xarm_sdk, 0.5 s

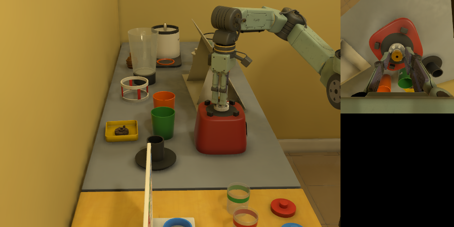R 607 -12 169, 0 0 -100, 29 96 0, 37. Base. Camera 563 1190 700, 15 -88 -45, -99 -17 0
arm.set_servo_cartesian([607.1, -12.4, 168.8, 180.0, 0.1, 163.0])
arm.set_gripper_position(261)
base.move(0.0, 0.0, 0.0)

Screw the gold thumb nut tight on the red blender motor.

arm.set_servo_cartesian([606.9, -12.4, 168.8, 179.9, 0.0, 199.7])
arm.set_gripper_position(99)
